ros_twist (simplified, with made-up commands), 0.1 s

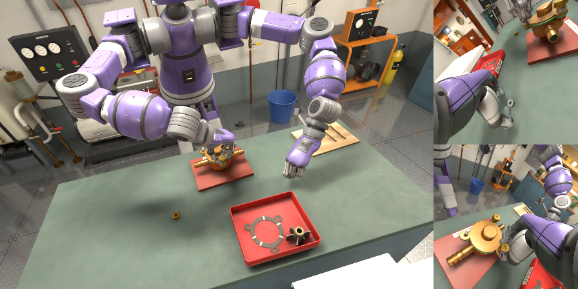R 463 5 113, 0 -1 -100, -39 92 -1, 15, tips 14 31 124, 25 60 125, 7 62 125, -10 43 56. L 537 225 22, 0 0 -100, -49 87 0, 15, tips 17 -25 107, 17 -68 107, 7 -43 75, -10 -40 66. Base. Camera 952 -94 607, -74 14 -66, 28 95 -12

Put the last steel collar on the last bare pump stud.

right_twist: {linear: {x: -0.009, y: 0.004, z: -0.001}, angular: {x: 0.00, y: 0.00, z: -0.13}}
right_gripper: {position: 0.000}
right_thumb: {thumb_x: 0.000, thumb_y: 0.000, thumb_z: 0.000}
right_index: {index_x: 0.000, index_y: 0.000, index_z: 0.000}
right_middle: {middle_x: 0.000, middle_y: 0.000, middle_z: 0.000}
right_ring: {ring_x: 0.000, ring_y: 0.000, ring_z: 0.000}
left_twist: {linear: {x: 0.000, y: 0.000, z: 0.000}, angular: {x: 0.00, y: 0.00, z: 0.00}}
left_gripper: {position: 0.016}
left_thumb: {thumb_x: 0.000, thumb_y: 0.000, thumb_z: 0.000}
left_index: {index_x: 0.000, index_y: 0.000, index_z: 0.000}
left_middle: {middle_x: 0.000, middle_y: 0.000, middle_z: 0.000}
left_ring: {ring_x: 0.000, ring_y: 0.000, ring_z: 0.000}
cmd_vel: {linear: {x: 0.000, y: 0.000}, angular: {z: 0.00}}
